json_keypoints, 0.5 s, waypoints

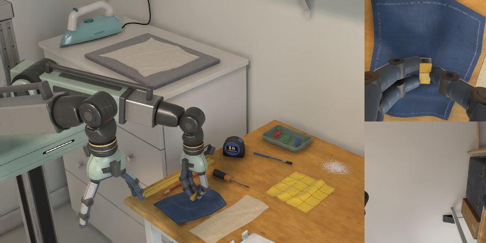R 626 23 275, 0 0 -100, 0 100 0, 126, tips 0 -75 146, 12 74 147, -12 74 147. L 471 404 39, 0 -1 -100, 100 0 0, 8, tips 0 13 146, 12 -12 147, -12 -13 146. Camera 1554 -523 1056, -68 56 -48, 66 75 -6
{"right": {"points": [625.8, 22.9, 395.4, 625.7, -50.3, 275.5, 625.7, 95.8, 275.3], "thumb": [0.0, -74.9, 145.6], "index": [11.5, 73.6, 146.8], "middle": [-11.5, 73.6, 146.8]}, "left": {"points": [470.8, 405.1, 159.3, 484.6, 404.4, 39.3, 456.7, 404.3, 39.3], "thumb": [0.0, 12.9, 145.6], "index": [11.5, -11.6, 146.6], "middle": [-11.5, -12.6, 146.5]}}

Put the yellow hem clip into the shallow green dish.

{"right": {"points": [625.6, 23.2, 395.1, 625.6, -50.0, 275.2, 625.7, 96.1, 275.0]}, "left": {"points": [458.1, 491.0, 228.6, 474.1, 502.1, 109.7, 454.2, 504.1, 108.9], "thumb": [0.0, 3.1, 141.8], "index": [11.5, -3.7, 143.9], "middle": [-11.5, -5.3, 143.8]}}
